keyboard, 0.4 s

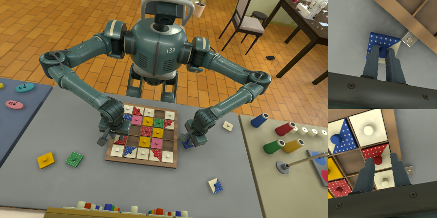R -102 649 285, 0 100 0, -100 0 9, 28. L 228 664 293, -1 100 0, -35 0 94, 13. Base. Camera 704, 13 81 57, 99 -16 0

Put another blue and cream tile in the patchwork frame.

R> a73 r11 s41 e6 L> a40 r20 s7 e10 x13
